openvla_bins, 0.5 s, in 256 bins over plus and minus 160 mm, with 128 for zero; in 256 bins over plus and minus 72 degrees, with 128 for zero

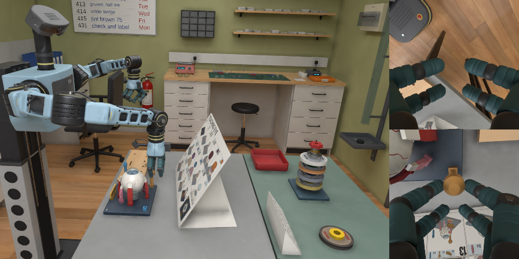R -146 164 1161, -3 93 36, 4 -36 93, 22, tips 19 -19 131, 19 19 131, -19 14 129, -19 -14 129. L -324 -141 1625, -3 94 35, 66 -24 71, 20, tips 19 18 109, 19 -18 109, -19 -18 109, -19 18 109. Base. Camera 638, 3 -94 -34

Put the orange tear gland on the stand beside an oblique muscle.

128 128 128 128 128 128 76 128 121 129 128 137 130 128 133 128 128 123 128 128 128 128 128 128 128 46 128 128 128 128 128 128 128 128 128 128 128 128 128 128 128
